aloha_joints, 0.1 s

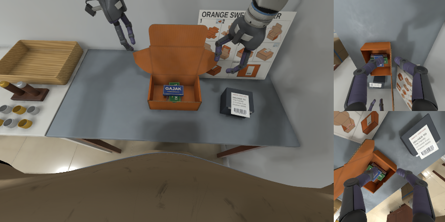R joints 128 21 -115 98 -70 27 -51, 427 -183 1036, 10 6 -99, -79 -60 -12, 43, tips 0 -35 146, 0 25 146. L joints 123 5 -133 57 -58 55 -30, 513 156 1044, 0 -21 -98, 100 1 0, 23, tips 0 20 146, 0 -19 146. Torso joints 490. Base. Head 3 63. Camera 86 2 1338, 45 2 -89, 4 -100 0
[2.139, 0.081, -2.330, 0.993, -1.020, 0.955, -0.531, 0.18, 0.000, 0.020, 0.146, 0.000, -0.019, 0.146, 2.227, 0.373, -2.001, 1.715, -1.216, 0.466, -0.887, 0.34, 0.000, -0.035, 0.146, 0.000, 0.025, 0.146, 0.490, 0.000, 0.000, 0.000, 0.044, 1.103]

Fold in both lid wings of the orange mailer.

[2.140, 0.079, -2.332, 0.990, -1.020, 0.959, -0.533, 0.19, 0.000, 0.020, 0.146, 0.000, -0.020, 0.146, 2.191, 0.344, -2.026, 1.489, -1.249, 0.584, -0.810, 0.23, 0.000, -0.023, 0.146, 0.000, 0.021, 0.146, 0.489, 0.000, 0.000, 0.000, 0.044, 1.103]
